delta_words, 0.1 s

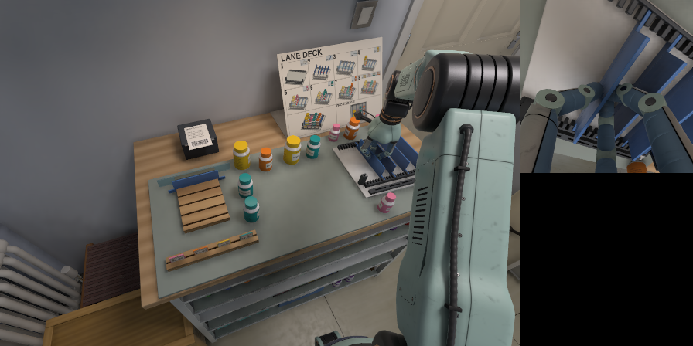R 372 604 594, 2 100 3, 96 -3 28, 1, tips 0 -12 146, 5 3 146, -6 3 146. Base. Head -19 50. Camera 1518, 0 76 65, 100 0 0

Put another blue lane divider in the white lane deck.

R right 1 down 1 close 1t500501499i500499498m501500499 B500500500
